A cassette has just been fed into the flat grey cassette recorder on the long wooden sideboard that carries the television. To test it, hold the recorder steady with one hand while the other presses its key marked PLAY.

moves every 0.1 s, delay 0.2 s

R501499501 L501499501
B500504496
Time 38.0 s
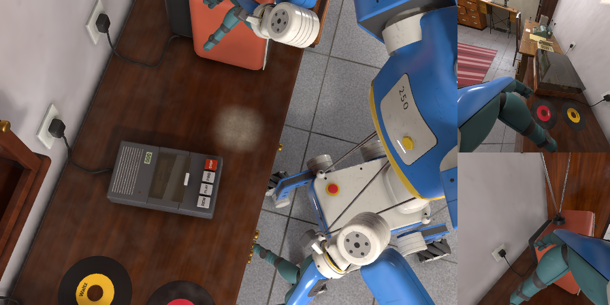C569 R493727407425566494501510599096t515488623i521606624m504606625e547667458 L516738277424560525503464593096t515512623i521394624m504394625e605716227

B500514485
B500527471
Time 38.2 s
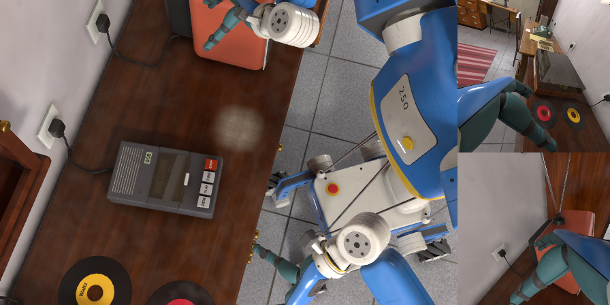C569 R493727407425566494501510599096t515488623i521606624m504606625e547667458 L516738277424560526503464593096t515512623i521394624m504394625e605716227

B500540457
B501550447
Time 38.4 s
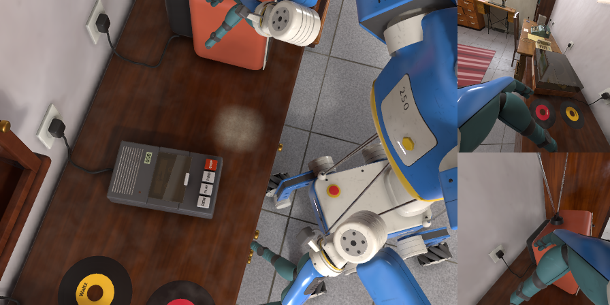C569 R495727409425566496504511599096t515488623i521606624m504606625e549667457 L514738278425560527506465593096t515512623i521394624m504394625e603716225

R503496492 L503500492 B502558439
B502562434
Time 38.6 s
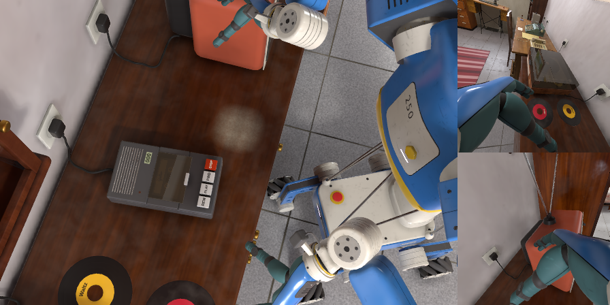C569 R501727409425566501511511599096t515488623i521606624m504606625e557667453 L511738277427560533513465593096t515512623i521394624m504394625e597716219

B502561434
B502557438
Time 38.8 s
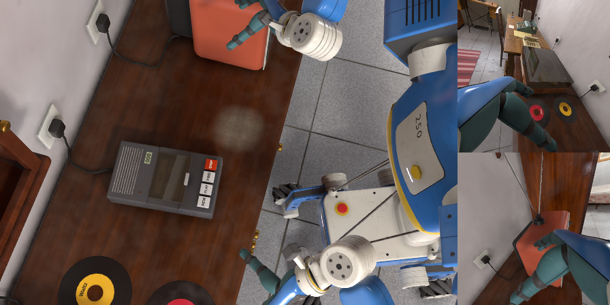C569 R509727406425566509520510597096t515488623i521606624m504606625e568667446 L506738274430560540522465591096t515512623i521394624m504394625e588716209

B502551444
B502542453
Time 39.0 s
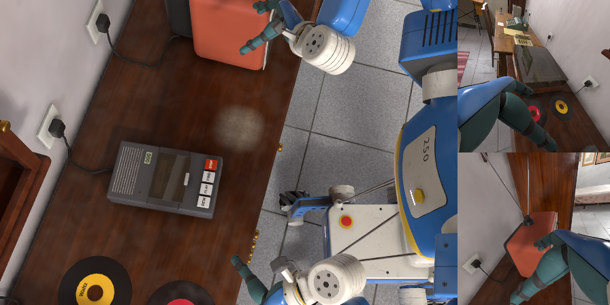C569 R517726403427566516530510595096t515488623i521606624m504606625e580667438 L501739272435560547531464588096t515512623i521394624m504394625e575716201

B501531466
B500518480
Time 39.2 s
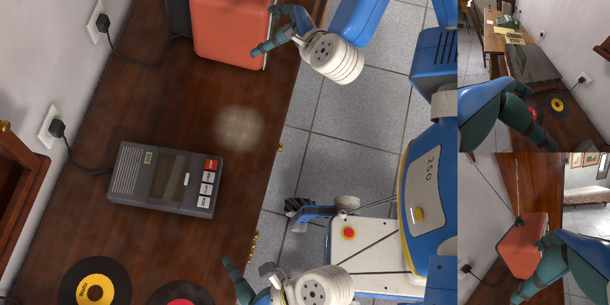C569 R523727401428566522538510592096t515488623i521606624m504606625e590667431 L496739272439560552538464585096t515512623i521394624m504394625e563716195

hold
hold
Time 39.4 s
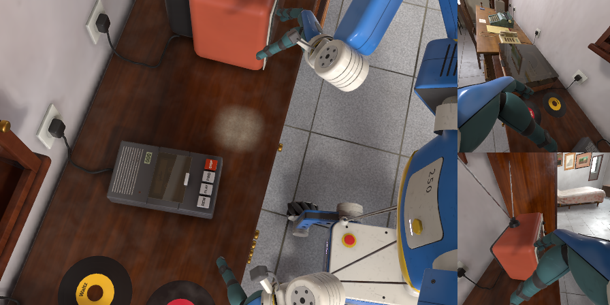C569 R526727400429566526542510590096t515488623i521606624m504606625e596668426 L494739272441560555542464583096t515512623i521394624m504394625e555716192

hold
hold
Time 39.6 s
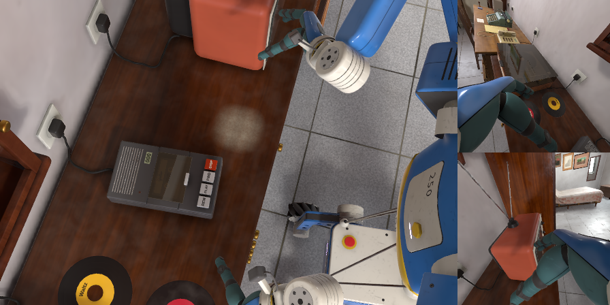C569 R527727400429566526542510590096t515488623i521606624m504606625e598668425 L494739272442560555542464583096t515512623i521394624m504394625e552717191

hold
hold
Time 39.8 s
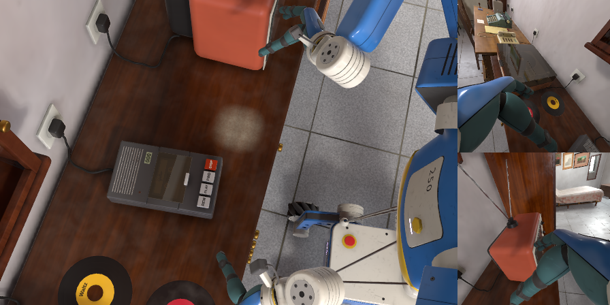C569 R527727402429566525542511590096t515488623i521606624m504606625e598668426 L494738275442560555542465583096t515512623i521394624m504394625e553717192

hold
hold
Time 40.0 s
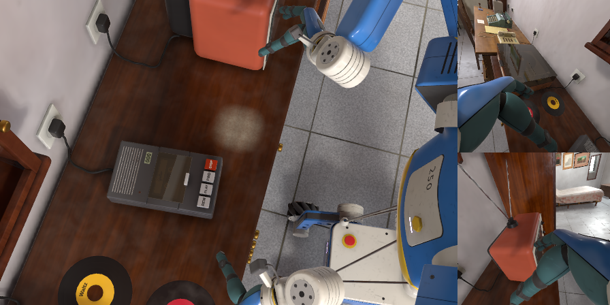C569 R527727401429566526542510590096t515488623i521606624m504606625e597668425 L494738274442560555542465583096t515512623i521394624m504394625e553716191

hold
hold
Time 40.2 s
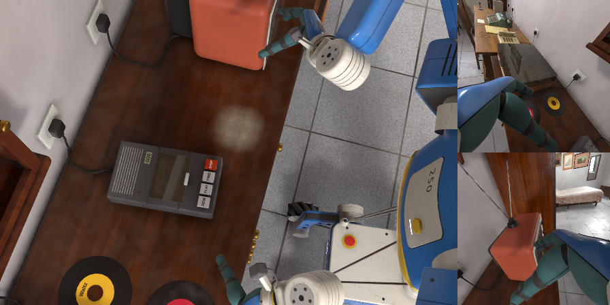C569 R527727401429566526542510590096t515488623i521606624m504606625e597667425 L494739273442560555542464583096t515512623i521394624m504394625e554716191

Rt502501500i500502499
Rt527518502i501506497m500506499
